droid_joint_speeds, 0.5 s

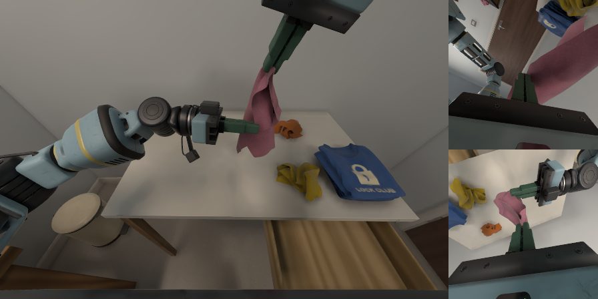R joints 150 31 -80 100 106 -92 76, 479 -81 1214, 35 22 -91, 0 97 23, 2. L joints 99 33 -69 106 140 -32 -45, 463 -62 1092, -12 -99 -4, 96 -10 -26, 2. Torso joints 389. Base. Head 0 46. Camera 201 0 1294, 70 0 -72, 0 -100 0

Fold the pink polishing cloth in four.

[0.00, 0.00, 0.00, 0.00, 0.00, 0.00, 0.00, 0.96, 0.00, 0.00, 0.00, 0.00, 0.00, 0.00, 0.00, 1.00, 0.000, 0.000, 0.000, 0.000, 0.00, 0.00]
